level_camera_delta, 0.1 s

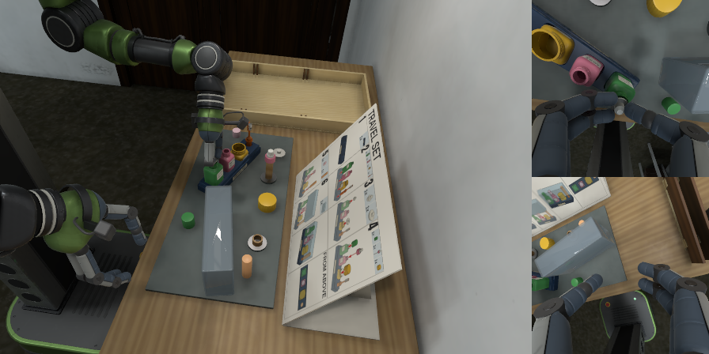R -196 508 305, 42 90 6, -33 22 -92, 45, tips 0 -32 145, 12 31 147, -12 31 147. L -101 610 639, -1 100 -5, -2 -5 -100, 8, tips 0 13 129, 12 -12 130, -12 -13 131. Base. Camera 713, 3 72 70, 100 -5 0

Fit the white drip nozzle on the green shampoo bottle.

R500500500500500500501t500501500i500499500m500500500 L500503500500500500492t500499500i500501499m500503499 B500500500
